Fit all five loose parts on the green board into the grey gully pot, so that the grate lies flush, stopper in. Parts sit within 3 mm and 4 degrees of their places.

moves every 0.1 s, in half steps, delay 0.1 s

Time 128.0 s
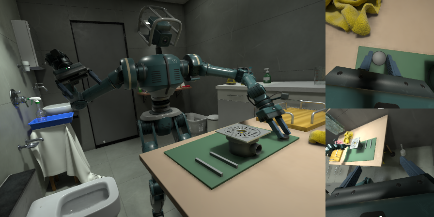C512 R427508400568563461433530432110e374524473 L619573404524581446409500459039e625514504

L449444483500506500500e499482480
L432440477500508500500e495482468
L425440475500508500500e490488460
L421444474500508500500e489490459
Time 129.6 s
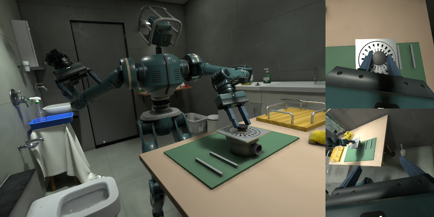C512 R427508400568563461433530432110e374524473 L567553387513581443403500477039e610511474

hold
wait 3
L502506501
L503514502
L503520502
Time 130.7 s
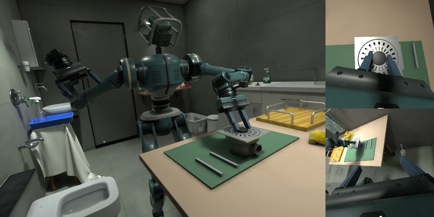C512 R427508400568563461433530432110e374524473 L568556388513581443403500477039e610513475

L499554502509500504500
L499556502
L499554502
L501540503507500500500
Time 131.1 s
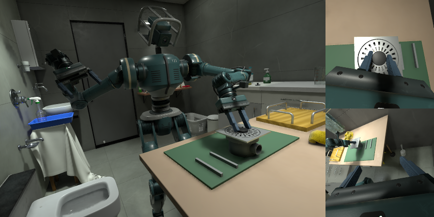C512 R427508401568562461433530432110e374524473 L568557388513581443403499477039e610513475

L499524502504500501500
L499510502503500499500
L499500502500500500500
L499494502
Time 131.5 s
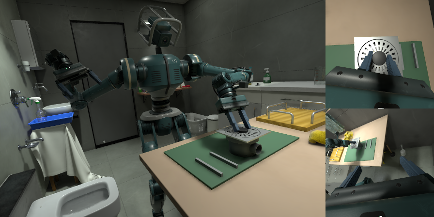C512 R427508400568563461433530432110e374524473 L568557388513581443403499477039e610513475

L499490502
hold
L498494499
hold
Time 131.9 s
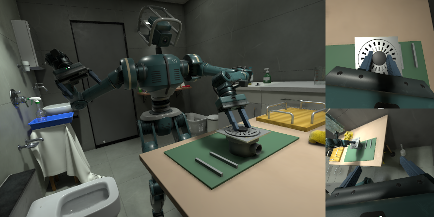C512 R427508400568563461433530432110e374524473 L568556388513581443403500477039e611513475

hold
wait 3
L503504499
L503510499
hold
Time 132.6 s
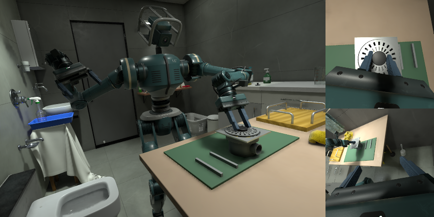C512 R427508400568563461433530432110e374524473 L568556388513581443403499477039e611513475

L500504500500500500513
hold
L500500500
hold
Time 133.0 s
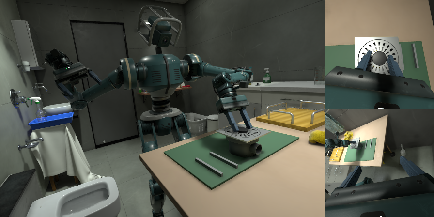C512 R427508400568563461433530432110e374524473 L568557388513581443403499477051e610513476

hold
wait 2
L501486503
L498470506
L495458523
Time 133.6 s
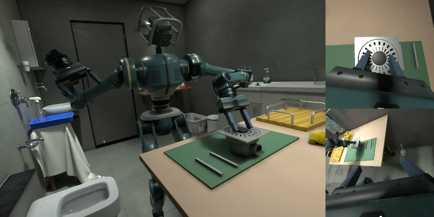C512 R427508400568563461433530432110e374524473 L568556388513581443403499477052e611513475

L490454544e517476514
L484454564e525474524
L482454574
L481456576
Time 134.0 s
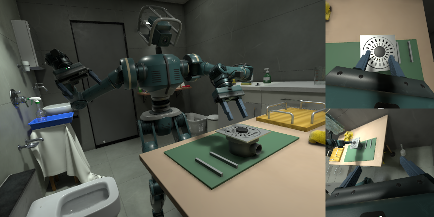C512 R427508400568563461433530432110e374524473 L566546396513581442403499477052e614508478

L483460573
L487468556
L492478538
L495490518
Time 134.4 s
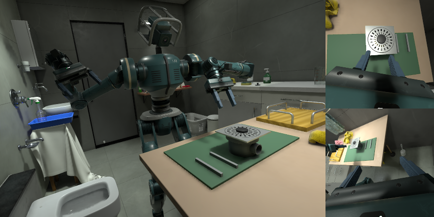C512 R427508400568563461433530432110e374524473 L563538411513581442403500478052e618505483

hold
hold
hold
hold
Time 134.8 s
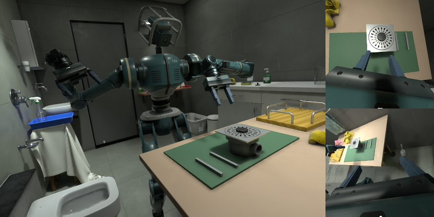C512 R427508400568563461433530432110e374524473 L562537413513581443403500477052e618505483

hold
hold
hold
hold
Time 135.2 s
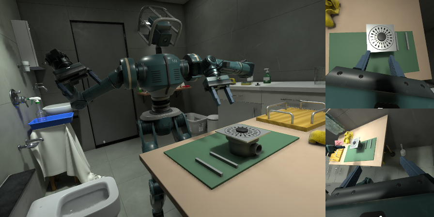C512 R427508400568563461433530432110e374524473 L562537413513581443403500477052e618505483

hold
hold
hold
hold
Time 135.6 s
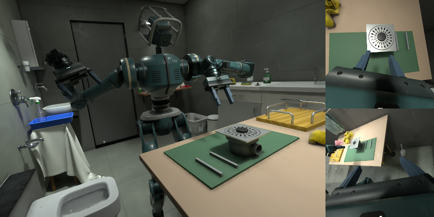C512 R427508400568563461433530432110e374524473 L562537413513581443403500477052e618505483

done
